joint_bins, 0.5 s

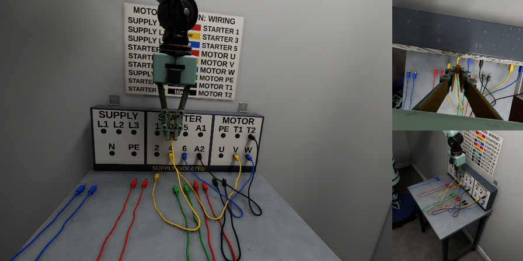R joints 31 41 105 13 30 -67, 726 -371 169, 13 6 -99, 41 -91 0, 12. Torso joints 201. Base. Camera 155 -617 337, 93 27 -24, 29 -95 7

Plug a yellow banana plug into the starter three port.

126 129 126 127 129 131 0 128 128 128 128
